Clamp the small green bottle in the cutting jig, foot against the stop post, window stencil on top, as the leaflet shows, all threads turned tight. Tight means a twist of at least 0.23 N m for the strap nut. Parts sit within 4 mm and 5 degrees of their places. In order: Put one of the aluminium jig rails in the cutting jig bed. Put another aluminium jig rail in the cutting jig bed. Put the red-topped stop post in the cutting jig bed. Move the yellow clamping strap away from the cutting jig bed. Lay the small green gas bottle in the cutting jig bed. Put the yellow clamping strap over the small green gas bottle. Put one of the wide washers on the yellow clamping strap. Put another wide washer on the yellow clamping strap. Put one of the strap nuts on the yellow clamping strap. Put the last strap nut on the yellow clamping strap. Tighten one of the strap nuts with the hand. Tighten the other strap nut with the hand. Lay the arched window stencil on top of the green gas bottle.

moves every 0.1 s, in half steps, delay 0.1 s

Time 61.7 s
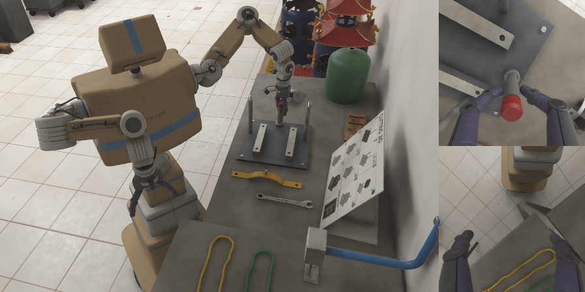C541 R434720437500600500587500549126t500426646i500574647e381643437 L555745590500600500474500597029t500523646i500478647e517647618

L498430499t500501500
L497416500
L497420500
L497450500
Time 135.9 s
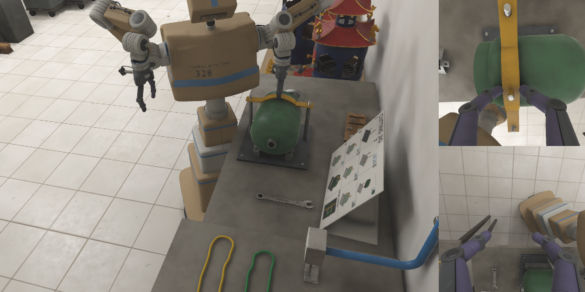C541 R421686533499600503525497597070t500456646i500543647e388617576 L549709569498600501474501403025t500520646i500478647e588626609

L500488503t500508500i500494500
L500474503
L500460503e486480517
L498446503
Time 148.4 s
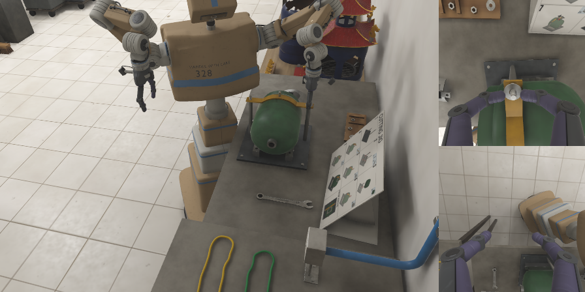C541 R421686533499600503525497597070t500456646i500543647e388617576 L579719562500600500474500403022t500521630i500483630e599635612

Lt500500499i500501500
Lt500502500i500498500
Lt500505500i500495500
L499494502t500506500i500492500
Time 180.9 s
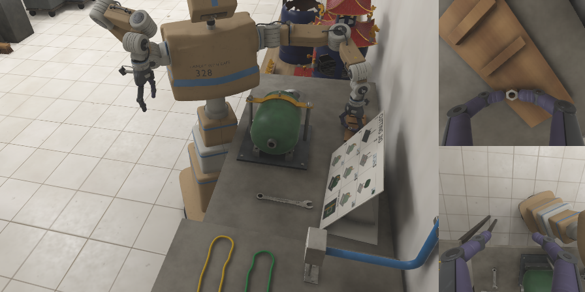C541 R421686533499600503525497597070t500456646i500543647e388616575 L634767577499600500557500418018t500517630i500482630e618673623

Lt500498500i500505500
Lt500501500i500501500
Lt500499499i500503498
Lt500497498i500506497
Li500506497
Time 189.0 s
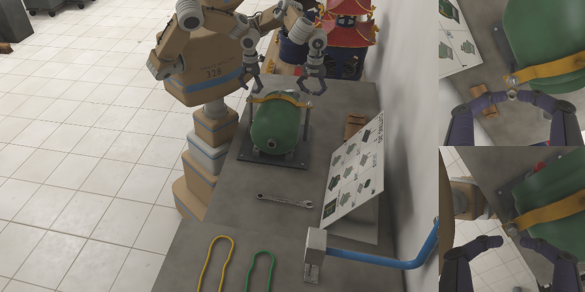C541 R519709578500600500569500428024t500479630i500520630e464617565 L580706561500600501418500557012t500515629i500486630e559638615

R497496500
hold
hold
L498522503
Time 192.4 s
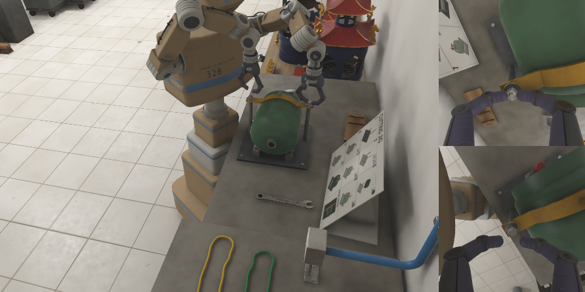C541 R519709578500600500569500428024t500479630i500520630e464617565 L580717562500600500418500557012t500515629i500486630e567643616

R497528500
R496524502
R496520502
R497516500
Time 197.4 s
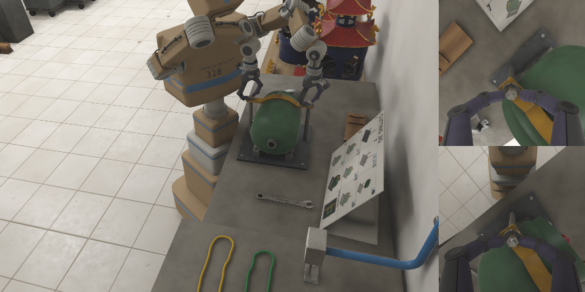C541 R519717578500600500575500566021t500481629i500518631e472629553 L580717561499600500423500437022t500520630i500481631e566640617

R499498502500382500500i500501500 L498498503501388498500e497514490
R497498500500382500500 L496498502500388500500e496504495
R497496500500378500500t500500501 L498496503500386500500e497500498
R497496500500382500500 L498498503500388500500e497502498
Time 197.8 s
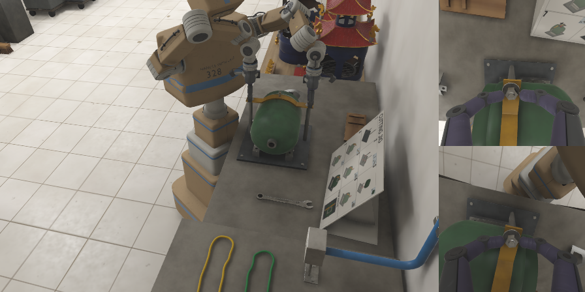C541 R519718578500600500497500600022t500481629i500519630e470625557 L580717561500600500495500400023t500520630i500481630e567642616

R499498502500382500500 L498498503500386500500e498504496
R499498502500380500500 L498498503500386500500e498504496
R497498500500382500500 L498498503500388500500e498504496
R497498500500378500500 L496498502500386500500e496504495
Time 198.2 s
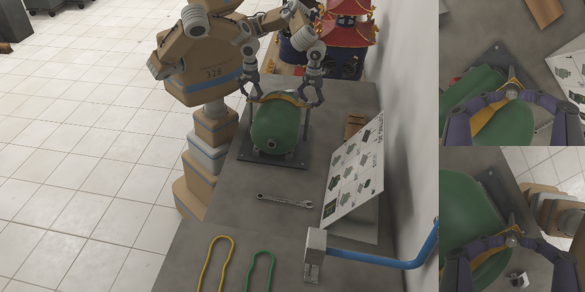C541 R519718578500600500423500564022t500480630i500519630e469622561 L580717561500600500568500427023t500520630i500481630e567642617

R497498500500378500500 L496498502500386500500e496506495
R497496500500378500500e499496509 L496498502500384500500e496506495
R497496500500380500500e501502498 L498498503500384500500e498504496
R499498502500380500500e503502495 L498498503500386500500e498504496
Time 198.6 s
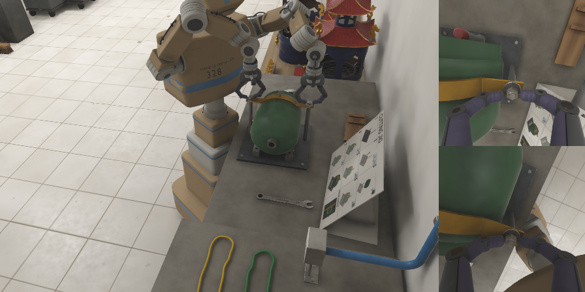C541 R519717578500600500402500482022t500480630i500519630e467620565 L580717561500600500600500500023t500520630i500481630e567642616

R499498502500382500500e503504495 L498498503500388500500e498504496
R498498503500382500500 L498498503500388500500e496504495
R496498502500382500500e503502500 L498498503500388500500e496504495
R497498500500380500500e503504492 L496498502500386500500e498504496
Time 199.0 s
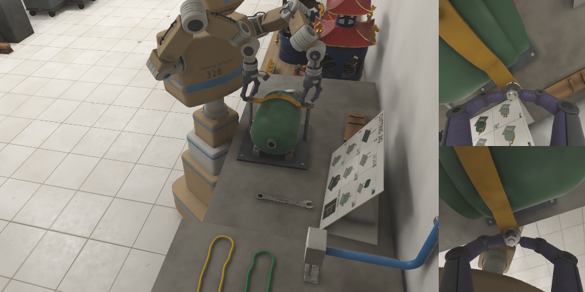C541 R519717578500600500449500414022t500480630i500519630e468619565 L580717561500600500568500573023t500520630i500481630e567642616

R497498500502382501500 L496498502500388500500e496506495
R499498502500380500500e503502500 L498498503500388500500e497504498
R499498502500388500500 L498498503500394500500e497502498
R497498500500428500500 L498496503500432500500
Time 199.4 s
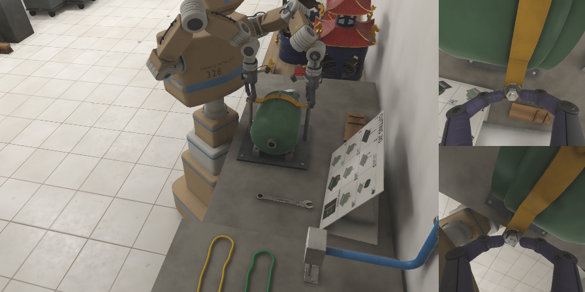C541 R519718578500600500533500406022t500480630i500519630e468619565 L580718561500600500493500600023t500520630i500481630e567642616

L498498503500472500500
hold
hold
R500496503t500505500i500496501 Lt500495500i500505500
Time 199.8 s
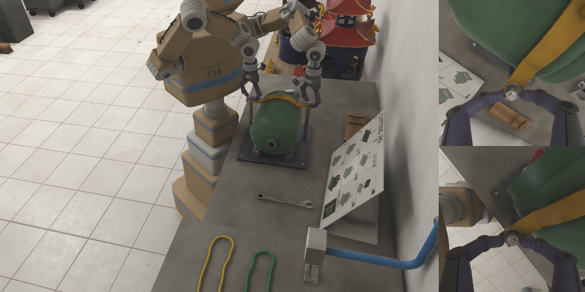C541 R519718578500600500561500421022t500480630i500519630e467619566 L580717562500600500463500593023t500520630i500481630e567642616

R500496503500504500500 L499496502498504499500
R499498502500516500500t500504500i500495500 L498496503498516499500t500496500
R499498502500536500500t500498500i500495500 L498498503500536500500t500502500i500505500
R499498502500570500500t500500499i500497498 L498500503500568500500t500502500i500501500
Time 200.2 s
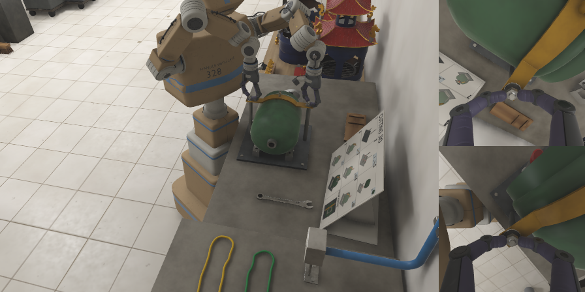C541 R520717578500600500557500418015t500485630i500516631e468619566 L580717561500600500468500595015t500516630i500485630e567642617

R497498500500598500500t500503497i500493496 L496498502500594500500t500498499i500505498
R496498502498612499500t500507496i500489493 L496498502500608500500t500494497i500508495
R496498502498616499500t500507496 L495498504500612500500t500492496i500511494e495500497
R498498503500618500500t500507497i500488494 L498496503500612500500
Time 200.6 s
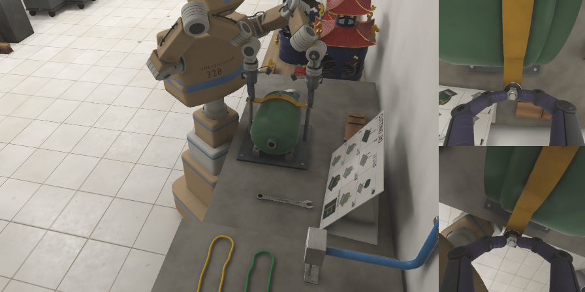C541 R520718578500600500499500400013t500485629i500514630e469621562 L580718561500600500527500596014t500516630i500486630e566639618

R499496502500616500500 L498498503500610500500t500493497i500512494e499506494
R499496502498616499500 L498498503498612499500e500508493
R498498503498616499500 L498498503500612500500e499508494
R498498503500614500500 L498498503500610500500t500493496e495506494
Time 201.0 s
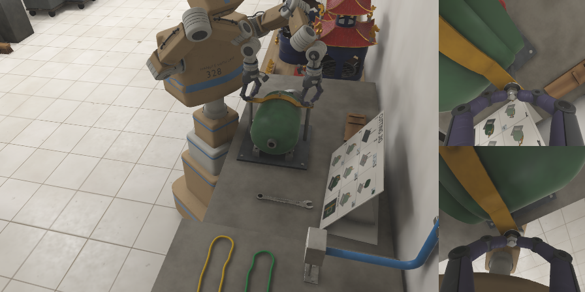C541 R520718578500600500424500435013t500485630i500514631e470625557 L580718561500600500588500547013t500515630i500486630e567639618

R499498502500616500500 L498498503500612500500e496506495
R499496502500616500500 L498498503498610499500e498502496
R499496502498616499500 L499498502498612499500e497504493
R498498503498616499500 L499498502500612500500e496504495
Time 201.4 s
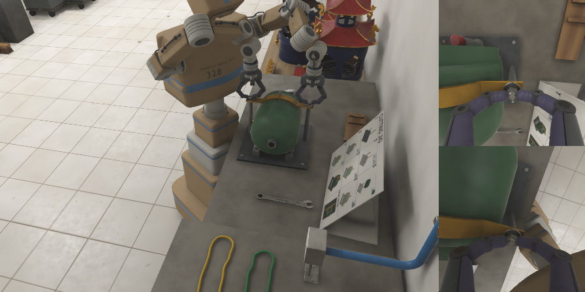C541 R520718578500600500401500512013t500485630i500514631e472629554 L580718562500600500595500470013t500515630i500486630e566639618

R498498503500616500500 L499498502500612500500e495506494
R499498502500616500500 L499498502498610499500e497506493
R499498502500616500500 L499498502498612499500e499506494
R499498502500616500500e504506498 L499498502500612500500e496504495
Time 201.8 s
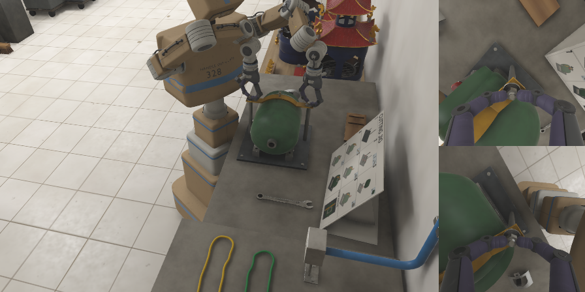C541 R520718578500600500443500582012t500485630i500514631e474633551 L580718562499600500544500410013t500515629i500486630e566639618

R499498502500616500500 L499498502500612500500e496504495
R499496502500616500500e500498503 L499498502498610499500e498506496
R499496502500616500500 L497498500498610499500
R499496502500616500500e500498500 L497498500500612500500e496504495
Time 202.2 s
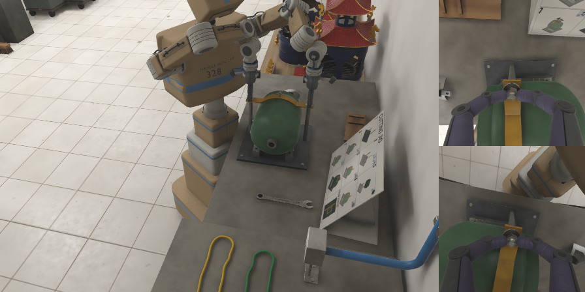C541 R520718578500600500522500598012t500485630i500514631e474633550 L580718562500600500466500406013t500515629i500486630e566639618

R497498500500616500500e500498500 L497498500500612500500e497508493
R497498500500614500500e499496502 L497498500500610500500
R497496500500616500500e500500500 L496498502500610500500
R497496500498616499500 L496498502500612500500
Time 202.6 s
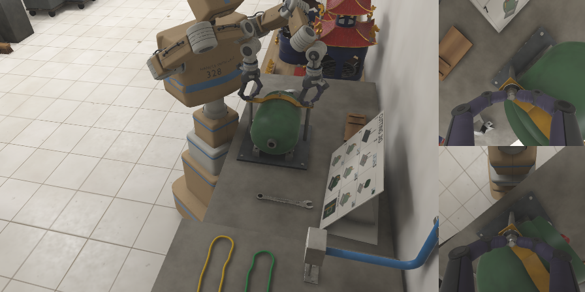C541 R520718578500600500587500549012t500485630i500514631e474633550 L580718562500600500409500459012t500515629i500486630e566638618

R497496500498610499500 L496498502500606500500
R497496500500570500500 L496498502500566500500
L496498502500524500500
Lt500494497i500513492
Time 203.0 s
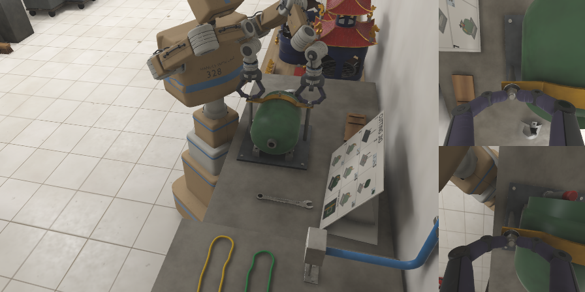C541 R520718578500600500598500480012t500485630i500514631e475635549 L580718561500600500403500526012t500515629i500486630e564635620

R497496500500500500500 L498498503500500500500
hold
Rt500505497i500491495 Lt500495498i500510495
R496496502500498500500t500502499i500497498 L496498502500498500500t500498499i500504498
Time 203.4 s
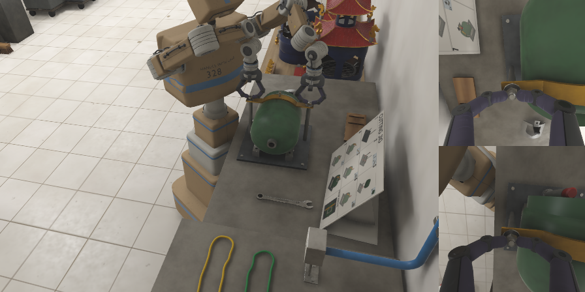C541 R520718578499600500598501478012t500485630i500514631e476636549 L580718562500600500404500528012t500515629i500486630e564635620

R494496501500490500500t500499500i500501500 L496498502500488500500t500501500i500499500
R494498501501452498500t500497500i500503500 L496498502500450500500t500503500i500497500
R497498500501410498500t500495500i500504500e490484508 L498498503500410500500t500504500i500496500
R497498500500388500500t500497500 L498498503500390500500
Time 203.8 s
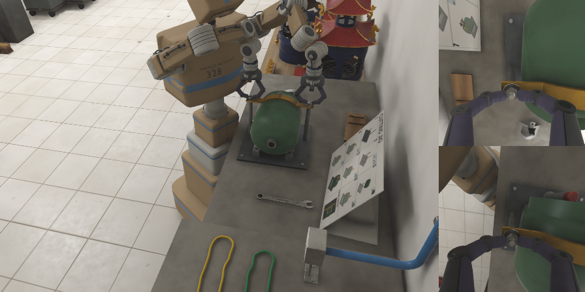C541 R519718578500600500600500492016t500484630i500516631e475635549 L580718562500600500401500513016t500516629i500484631e564636619

R497496500500384500500 L498498503501384498500
R499498502500386500500 L499498502501384498500e505534479
R497498500500384500500 L497498500500384500500
R497498500500384500500e491480516 L498498503500382500500e504520488
